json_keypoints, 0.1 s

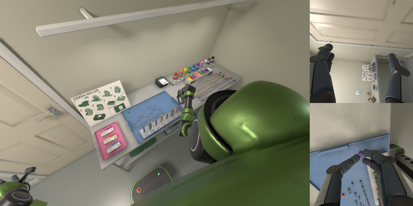R 501 -608 87, -6 1 -100, -99 12 7, 5, tips 0 -11 145, 12 12 147, -12 9 145. L 467 482 389, 83 56 0, 0 0 -100, 126, tips 0 75 145, 12 -74 147, -12 -74 147. Base. Head -33 52. Camera 96 -43 899, 52 -34 -78, -55 -84 0
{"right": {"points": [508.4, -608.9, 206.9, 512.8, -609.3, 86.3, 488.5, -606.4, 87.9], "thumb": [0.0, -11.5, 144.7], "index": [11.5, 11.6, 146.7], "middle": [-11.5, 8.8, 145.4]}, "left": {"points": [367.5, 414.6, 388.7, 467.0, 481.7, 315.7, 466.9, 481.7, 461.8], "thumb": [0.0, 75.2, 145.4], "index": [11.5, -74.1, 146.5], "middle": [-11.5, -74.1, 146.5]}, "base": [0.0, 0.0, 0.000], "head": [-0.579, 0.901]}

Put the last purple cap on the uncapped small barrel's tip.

{"right": {"points": [503.0, -585.4, 266.8, 505.0, -585.3, 146.4, 485.1, -583.5, 147.7], "thumb": [0.0, -8.0, 143.7], "index": [11.5, 6.9, 144.9], "middle": [-11.5, 7.7, 145.4]}, "left": {"points": [367.7, 414.7, 388.6, 467.2, 481.6, 315.4, 467.2, 481.9, 461.5]}, "base": [-0.1, 0.1, 0.000]}
